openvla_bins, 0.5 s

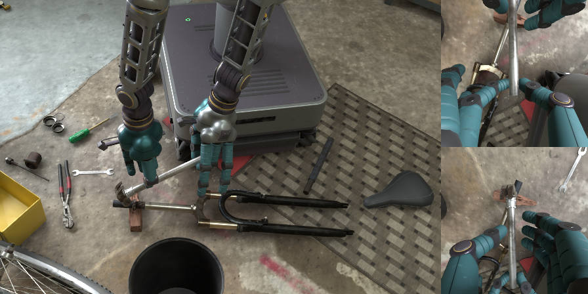R -234 82 1500, -4 66 75, -38 -71 60, 34, tips 0 -32 232, 37 30 234, 0 30 234, -37 29 234. L -69 40 1546, -30 68 66, -37 -73 58, 13, tips 0 22 231, 37 -125 232, 0 -20 234, -37 -125 232. Camera 1402, 7 -64 -76

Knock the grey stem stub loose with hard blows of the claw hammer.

122 144 141 142 146 116 43 128 128 128 128 128 128 128 128 128 128 128 128 127 128 128 128 128 128 0 128 128 128 128 128 128 128 128 128 128 128 128
